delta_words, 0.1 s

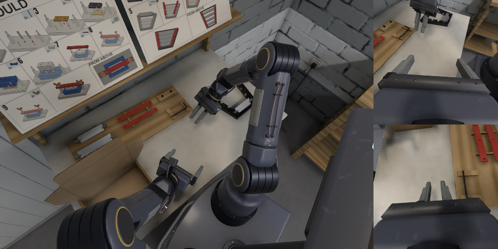R 71 873 510, -55 70 -45, -63 0 78, 24. L 32 806 290, 45 54 71, 85 -1 -53, 110. Base. Camera 1755, 4 88 48, 100 -4 0

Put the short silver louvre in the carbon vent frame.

R left 51 near 17 tipaway 0 B500500500
